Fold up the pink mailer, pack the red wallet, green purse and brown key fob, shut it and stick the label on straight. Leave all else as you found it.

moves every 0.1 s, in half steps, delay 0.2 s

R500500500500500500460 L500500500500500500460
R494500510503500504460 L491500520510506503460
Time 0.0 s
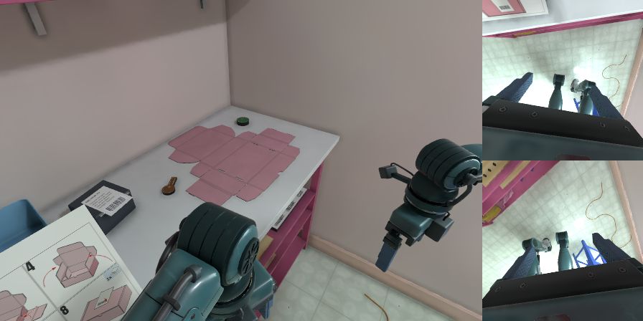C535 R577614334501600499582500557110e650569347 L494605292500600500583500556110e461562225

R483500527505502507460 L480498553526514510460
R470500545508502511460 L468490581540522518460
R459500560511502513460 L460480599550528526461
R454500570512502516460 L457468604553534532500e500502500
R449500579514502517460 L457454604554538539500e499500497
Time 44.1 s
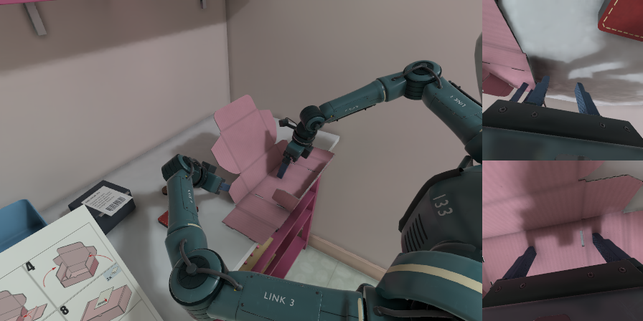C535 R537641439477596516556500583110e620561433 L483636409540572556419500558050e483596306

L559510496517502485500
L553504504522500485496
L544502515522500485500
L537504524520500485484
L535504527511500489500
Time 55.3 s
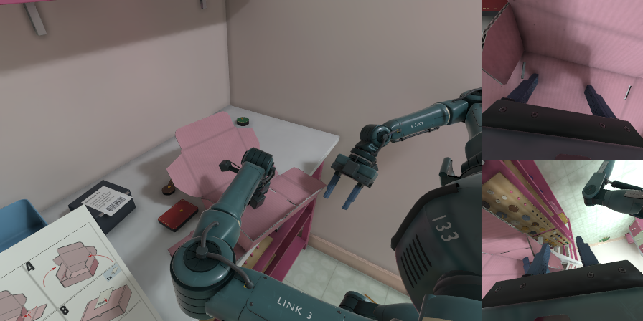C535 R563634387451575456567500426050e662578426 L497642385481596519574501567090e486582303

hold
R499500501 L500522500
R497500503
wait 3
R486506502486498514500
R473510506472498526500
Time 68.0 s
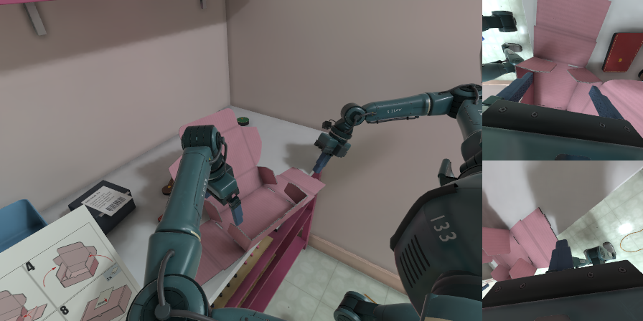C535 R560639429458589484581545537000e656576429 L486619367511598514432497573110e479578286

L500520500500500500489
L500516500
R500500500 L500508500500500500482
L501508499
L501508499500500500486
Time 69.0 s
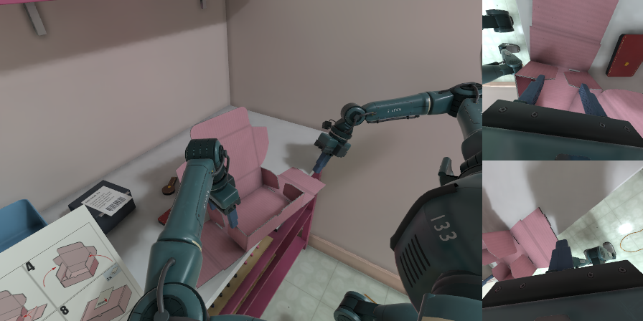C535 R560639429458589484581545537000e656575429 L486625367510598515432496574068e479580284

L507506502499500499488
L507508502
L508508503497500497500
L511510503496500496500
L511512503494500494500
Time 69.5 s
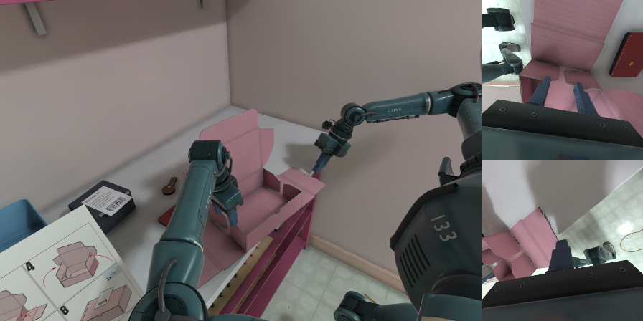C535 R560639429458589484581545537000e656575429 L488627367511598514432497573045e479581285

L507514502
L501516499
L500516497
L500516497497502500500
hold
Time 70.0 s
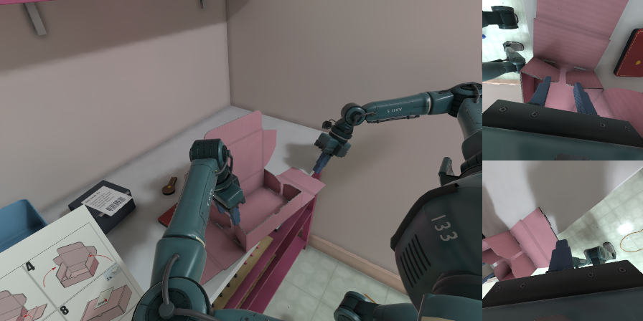C535 R560638429458589484581545537000e656575429 L490627368514598512432500573044e480581287

hold
R501524499 L500516497
R503546497500498500500 L501520499
R499550496 L503522500
R494542494500498500500 L503522500
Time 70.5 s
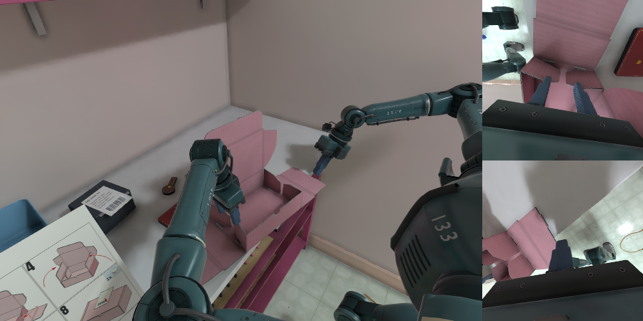C535 R560641429458589484581545537000e656575429 L490627368514598512432500574044e480581287

R488526490
R481506485
R483468488506500506500
R487434493511500509500
R479416487512500510500
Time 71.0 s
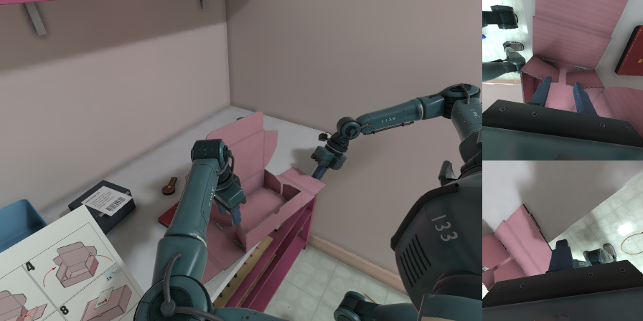C535 R558648426458589483580545539000e652576431 L490628369514598512432500574043e480582287

R469416477514500509500
R461422468518496505500
R454432461523488503500
R454448461524486502500
R465468469524490505500
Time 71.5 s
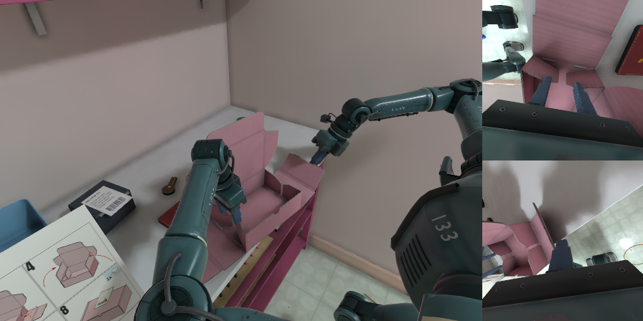C535 R551627421452587495576545547000e653573430 L490628369514598512432500574044e480582287

R492496500518500516500
R518524527512506524500
R533548543508510528500
R534560545511510529500 L499520496
R529558539514506523500
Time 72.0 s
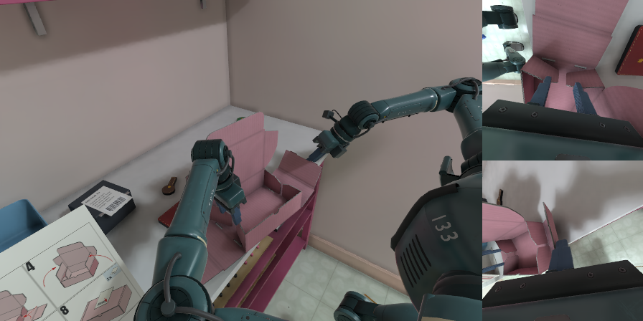C535 R549625421440580509569545557000e652572430 L490628369514598512432500574044e480582287

R520552536517502517500
R505530540515502513500
R486508544514504509500
R469500537510502504500
R461496526504500502507
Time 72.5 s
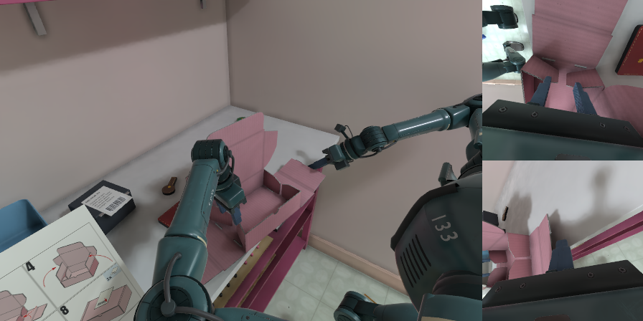C535 R554637431428565521563550560000e666581424 L490628369514598513432500574044e480582287

R465478503500500500500
R468456484497500497514
R468446470500498492500
R465448467503494489516e457464516
R464460462506492486500
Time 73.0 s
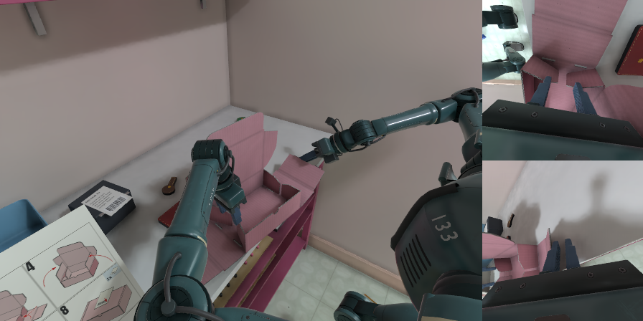C535 R546632434427564523563549561012e658579428 L490628369514598512432500574044e480582287

R464472462507490485520
R466480464507488485500
R467484468509490483519
R470488471512492480500
R471494472512492480516
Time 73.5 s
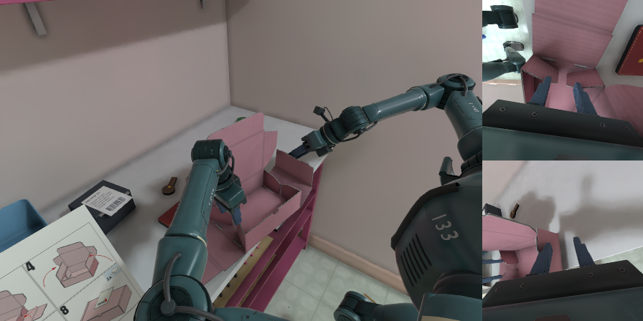C535 R536620425434572523563536568046e645570432 L491628369514598512432500574044e480581287

R471500475513494482500e432466498
R472506477516494485505e434468494
R475512480514498486500
R478518480509504489500
R481520480507508490500
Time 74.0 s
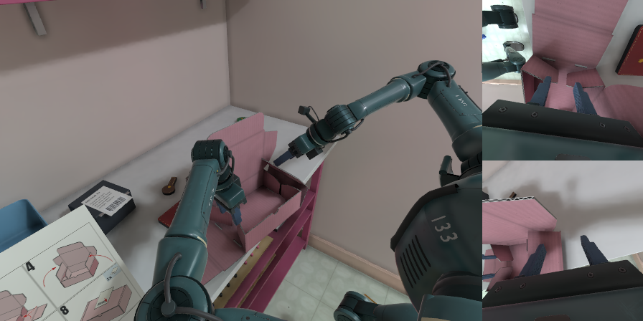C535 R528619418444578529564517575068e627561433 L491628369514598512432500574044e480582287

R482520481507508490500
R482520481507508490500
R483522483507508490488
R486526486507508490500
R489530488506508492483
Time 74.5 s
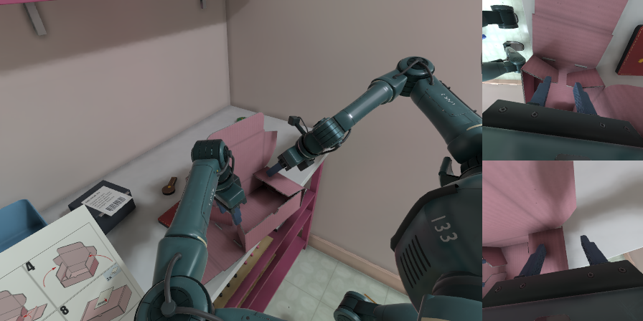C535 R524623413454579539570506571068e611558430 L491628369514598512432500574044e480582287

R493542493504508490500
R497552497503506489494
R494546497503504492500
R497542500503504492494
R499536501
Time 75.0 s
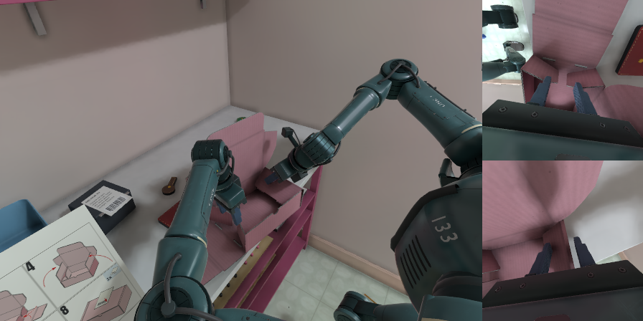C535 R521629410460579546575499567044e599558427 L491628369514598513432500574044e480582287

R503536506500502494489
R505534509499500496500
R504532507497498497490
R506530506499500496490
R507528507500502494490
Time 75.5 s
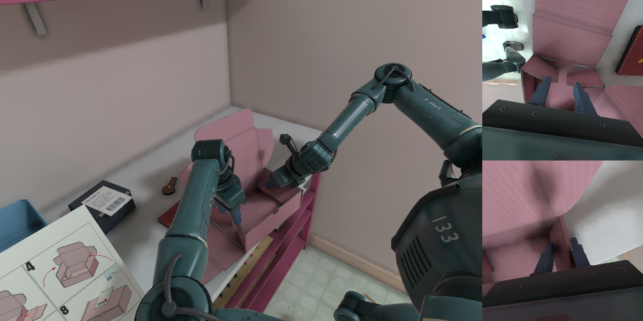C535 R520633410460579547574499567031e596561426 L491628369514598513432500574044e480582288

R508524509500502494490
R508522509500502494490
R503502509502502496482
R504496507
R501494504
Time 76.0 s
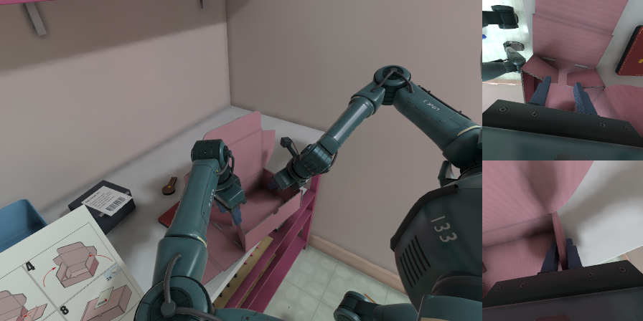C535 R522636411461580546574498567013e597562427 L490628369514598512432500574044e480582287

R503496506
R503496506
hold
hold
hold
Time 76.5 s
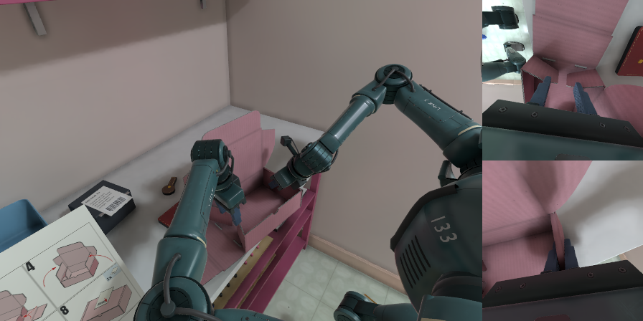C535 R522635411461580546574498568009e598562427 L490628369514598512433500574044e480582287

R500502506501504499506 L493516493
R498506504503506497500 L486510486
R498510504 L481506483
R498516504501504499506 L481500483
R500520506 L488488490
R501522504503504497506 L496476496499500501497
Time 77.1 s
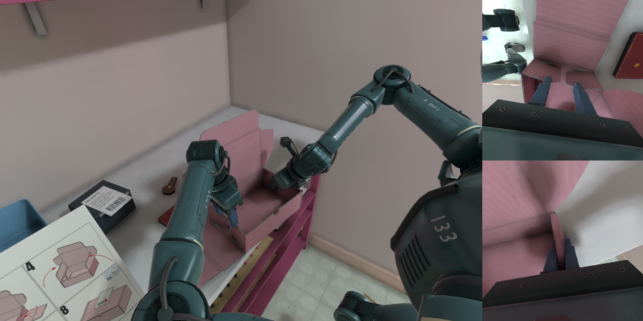C535 R522636411462580546574497567010e597562427 L488627366514598512433501574044e479582286

R503526503502502496500 L500462500
R501526501 L500460500
R501528501 L499474501500500500497
R501530501
R501532501 L499502501500500500497
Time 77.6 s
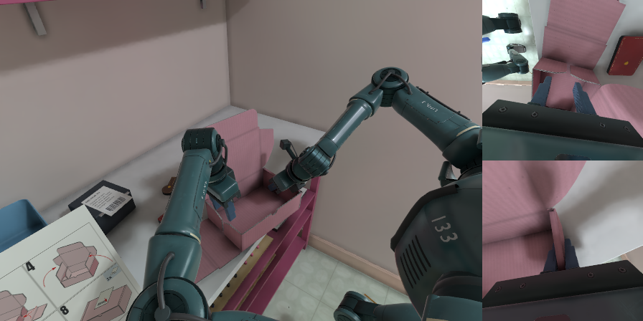C535 R522638411462580546575498566010e596564427 L487619365513599511432501574039e479578285

R500534503
R500534503 L497502503500500500497
hold
L497502503499500499497
hold
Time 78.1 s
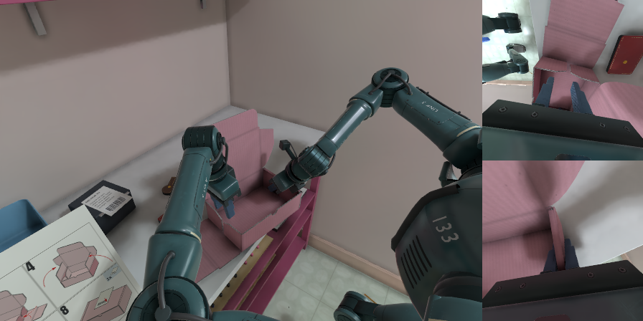C535 R522639411463581545575498566010e596564427 L487618365513599511432500574033e479577285

L497502503500500500497
hold
L499504501500500500497
hold
L496502501499500499497
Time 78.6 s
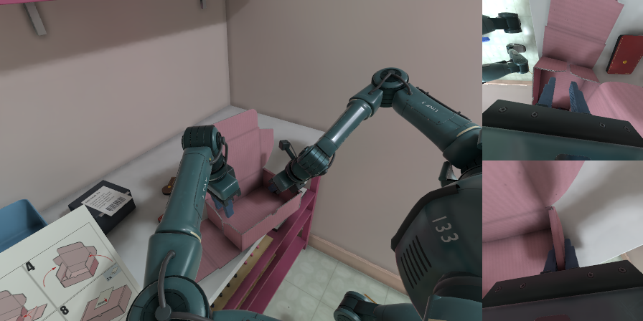C535 R522639411463581545575498566010e596564427 L487618365513599511432500574025e479577285

L496502501
L497502503500500500497
hold
L497502503500500500497
hold
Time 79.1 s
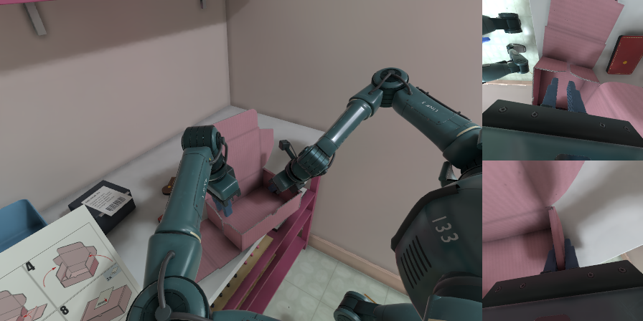C535 R522639411463581545575498566010e596564427 L487618365513599511432501574019e479577285

L499504501499500499497
hold
L497504503500500500497
L497502503
L497502503500500500497
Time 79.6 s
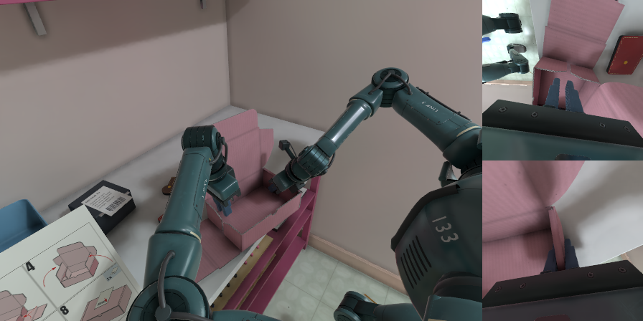C535 R522639411463581545575498566010e596564427 L487618365513599511432501574013e479577285

hold
R500528503507500502490 L499502499501504499495
R500518503 L499500482511522503500
R500508503e489496494 L501500463520540509500
R500502503 L508512448524548510500
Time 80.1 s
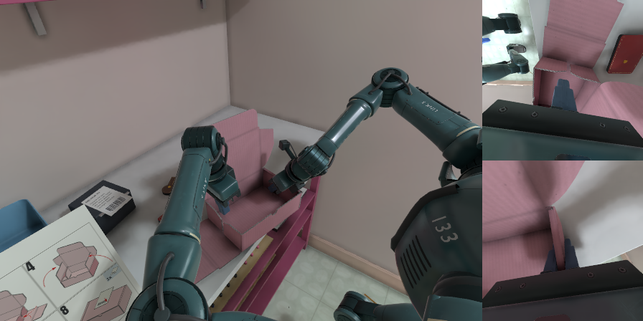C535 R522639411463581545575498566009e596564427 L487618365513598512435499576000e479578285

R500500506 L516526441525550512500
R505502514507498499500 L519536438524548513500
R511502523506496497500 L521544438521548516500
R516502529504492499500 L521550441522548518500
R518502530504490499500 L518552450522546518500
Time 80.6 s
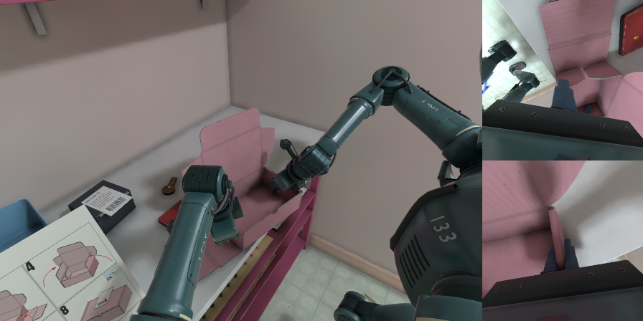C535 R522639412462580546574498567009e597563427 L491624349511595529476475594000e477584262

R519504534504488499500 L515548461519544517500
R519504537504488499500 L511542473515540516500
R522502537504488499500 L506532486512530513500e512504466
R522502537506488497500 L502522493510522510500
R519504534504488499500 L500512497
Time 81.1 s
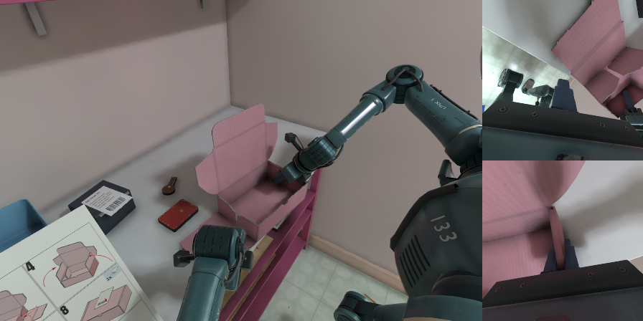C535 R527639420458580542568498573009e608563431 L495636338511590541519457588000e482590242

R518504530504490499500e541514508 L500504500
R516504529504492499500e538518508 L499500501500500500500
R514506523504492499500e531518506
R507510513
R503516506 L500502500
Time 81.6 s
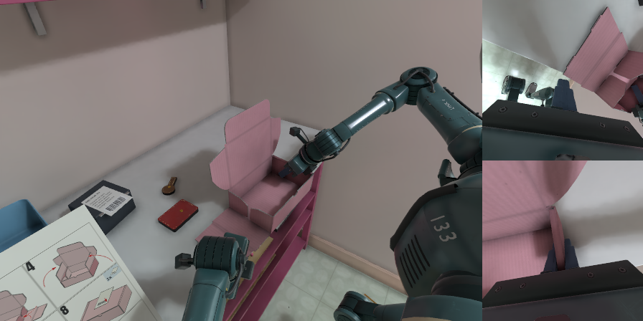C535 R531639428454580538562497579009e620565434 L496638338511589544527455585000e483590239

hold
hold
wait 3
L500502503
hold
hold
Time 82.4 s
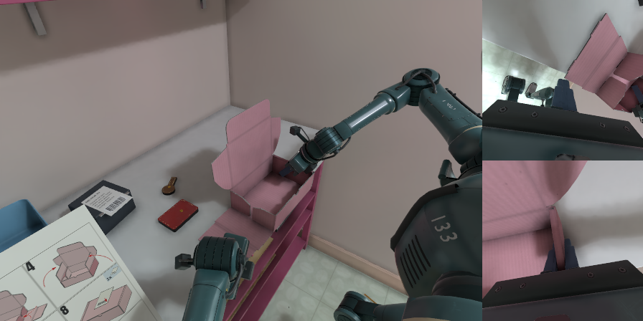C535 R532639429454581537560497580009e622566434 L496638338511589544527455585000e483590239

hold
R501508504
R501502504 L500500500500498500500
R503500500506496500500
R506500497506492500500 L500500500500498500500
R506502494503488500500
R506502494503490500500 L500500497500498500500
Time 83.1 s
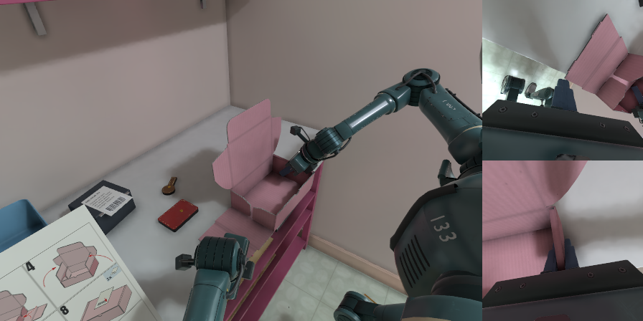C535 R532639429454580538560497580009e623567434 L496638338511589544526455585000e483591239

R503508497504494499500
R501514499 L501502499
hold
hold
R500514500503498500500
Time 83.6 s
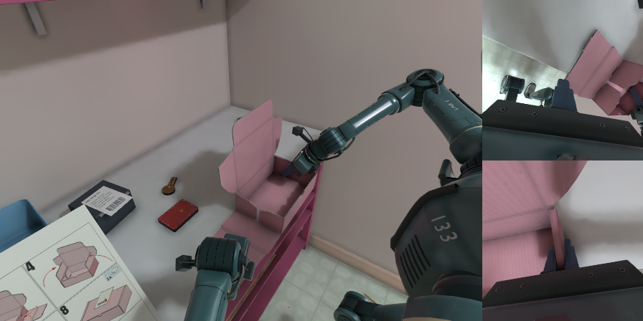C535 R533639428451580535555497584009e625567434 L496638338510589544525455586000e484590239

hold
R501514501
L499504501
L499522501
L499544501
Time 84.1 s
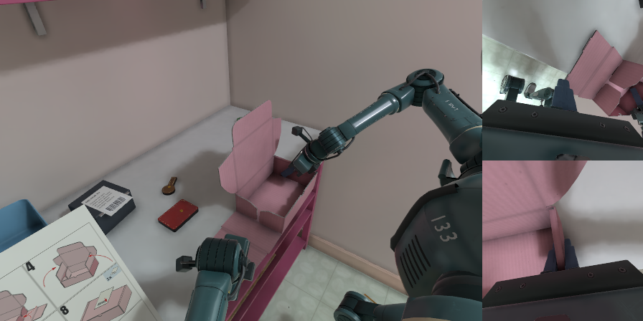C535 R533639428451580534554497584009e625567434 L496639337510589544525455586000e484590238

L501550504
L503544509
L508526514
L512504519
L509468519504500507500
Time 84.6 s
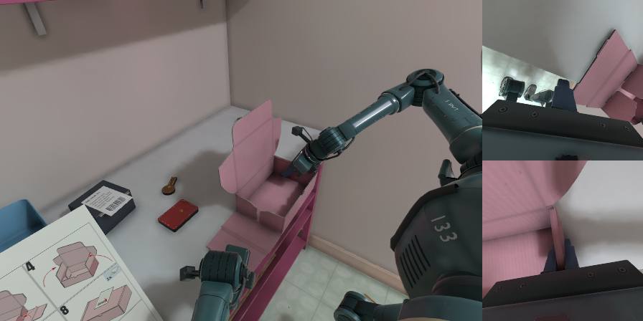C535 R533639428451580534554497584009e625567434 L496649339510589544525455586000e484594239

L507436516508500514500
L514418523508500514500
L522416534505500514500e483470538
L527420546504506518500
L531432553501512521500
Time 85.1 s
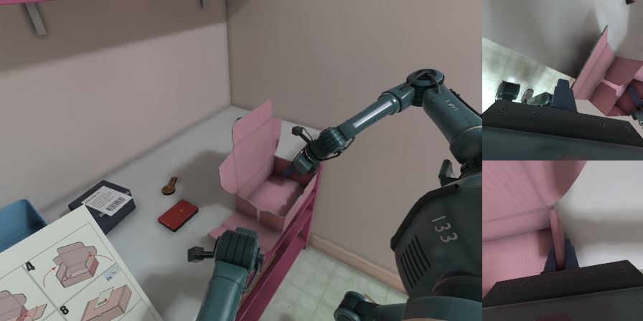C535 R533639428451580534554497584009e625567434 L499636343502588548529454584000e482592243

L531450550499512523500
L526468539501510524500
L500498508511502520500
L474524478522494515500
L460546461527490513500
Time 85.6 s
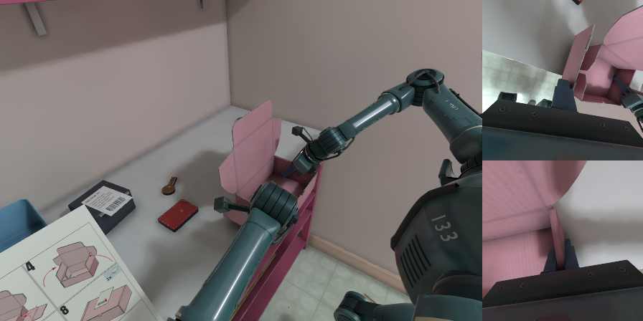C535 R533639428451580534554497584009e625567434 L506621354488586550545460580000e478585261

L460558458526488516500
L466558464522492518500
L465550475515498519500
L449528499509500519500
R501514501 L433508522507498516500
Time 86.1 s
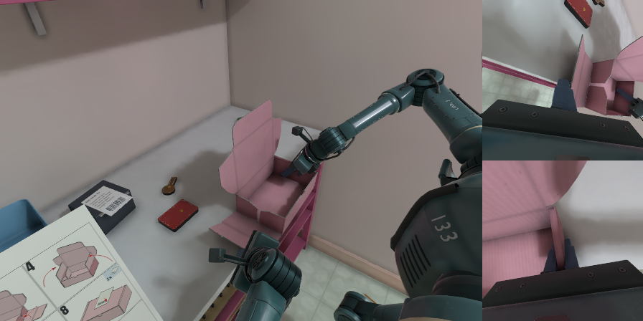C535 R533639428451580534554497584009e625567434 L497634345472570566546449573000e483593240

L431498541504498510500
L444494551501498504510e484500538
L478476546500500500507e482490545
L509458538497500497512
L525446535492502497500
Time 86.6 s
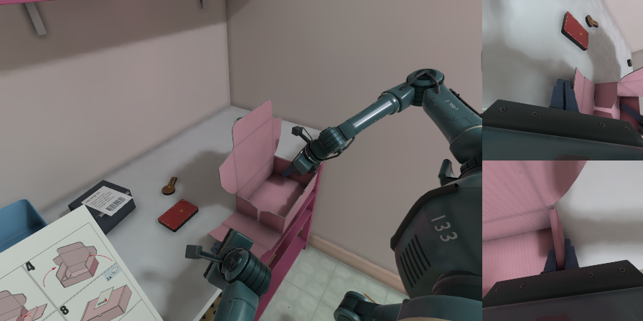C535 R533639428451580534554497584009e625567434 L482636352465564569551451571002e483595241

L529446539487506501523
L532460539486510505500
L532472539486510505520
L532480539483510505500
L527482537481510507519
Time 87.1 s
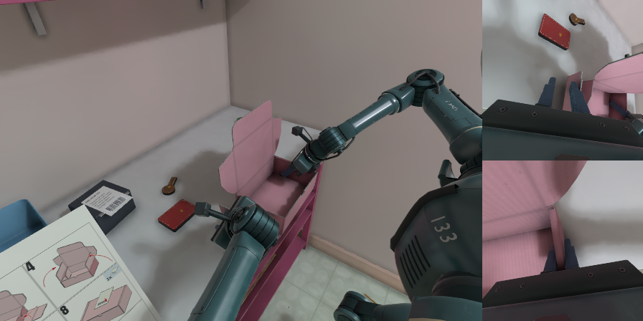C535 R533639428451580534554497584009e625567434 L487623362467569564554458573032e479589255

L525488535480508508500
L522494532479506509516
L520500530481506512500
L520506530483506514504
L518514527486502511500
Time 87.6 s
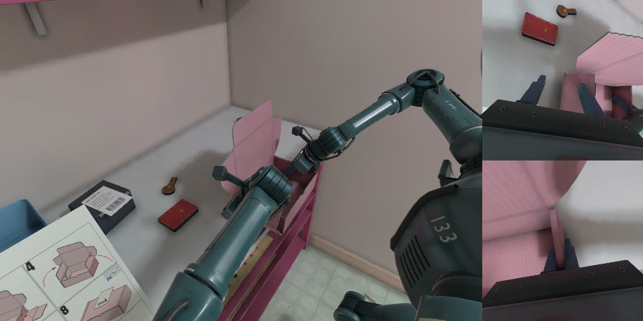C535 R533639428451580534554497584009e625567434 L493618371466576555561474575063e477583274

L518516524488496508500
L516520520489492505500
L516520520490492504500
L515522519491492505500
L515522519490492507488
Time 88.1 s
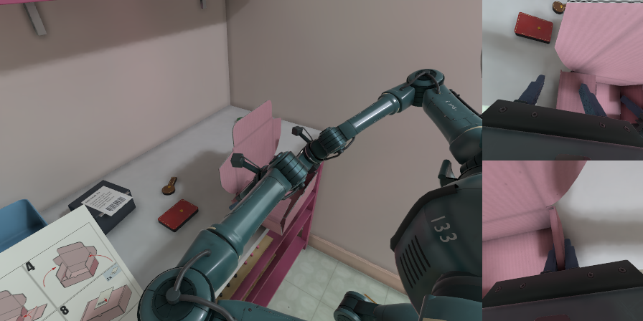C535 R533639428451580534554497584009e625567434 L498621378457579544561490578067e480581290

L514526514489494505500
L511528512490494504485
L508534506490494504500
L507542504490494504495
L506546506490496501500
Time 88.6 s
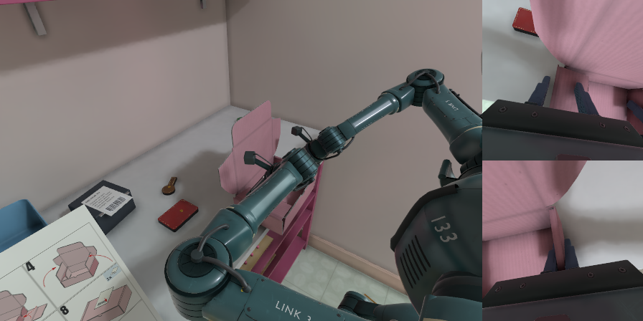C535 R533639428452581533554498584009e625567434 L501626382449579535556499583048e485581301

L500542503493496501493
L497528503496498501500
L499520501497500500490
L499516501500502500500
L497514500501502499490
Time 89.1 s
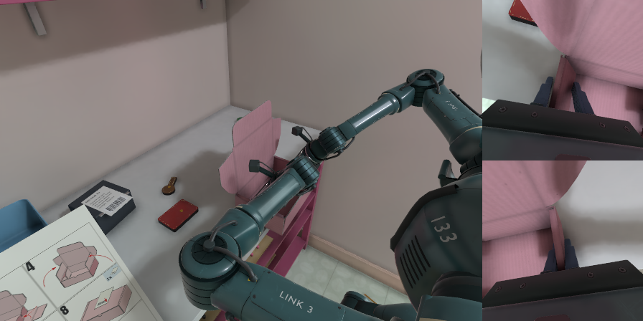C535 R533639428451581534554498584009e625567434 L502634384447579530553504585037e488584307

L497510500501502499490
L499506499501500499490
L499506499499498499490
L497504497497498500490
L496502496496500501491
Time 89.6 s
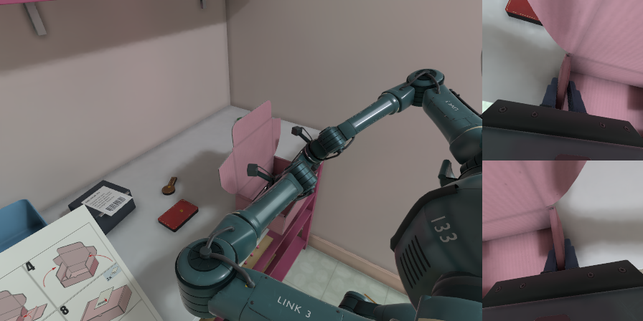C535 R533639428452581533554498584009e625567434 L502636383449580532554501584019e487585305

L496500496496498501491
L496498496496498501492
L496496498497498503493
L499496501499498501495
L499496501497498500495
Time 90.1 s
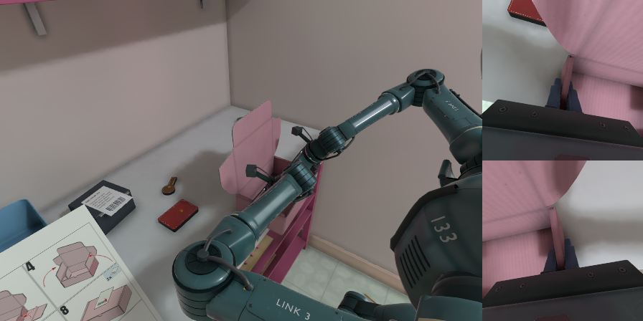C535 R533639428451581533554498584009e625567434 L501636382449580532555502584009e486585303

L499498501497498500495
hold
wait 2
L497502500499496501506
L497506500496496501500
L496512498
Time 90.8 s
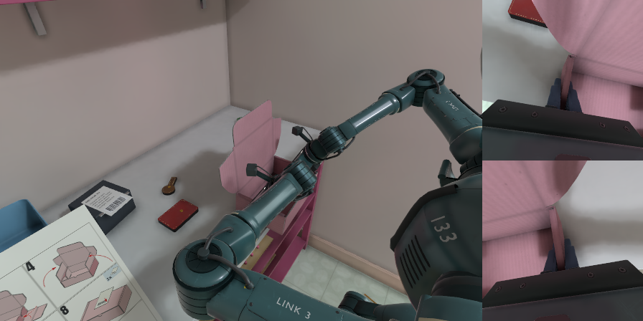C535 R533639428451581533554498584009e626567434 L501635382448580532555502584009e486585304

L499516499496496501506
L499522499
L499528499499498501506
L499532499497498500506
L499530499
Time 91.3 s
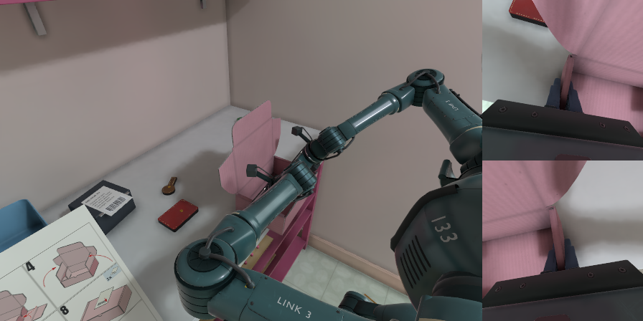C535 R533639428452581534554498584009e625567434 L501636382448580531554503584010e486585304

L499526499
L499530499
L497532500
L497534500
hold
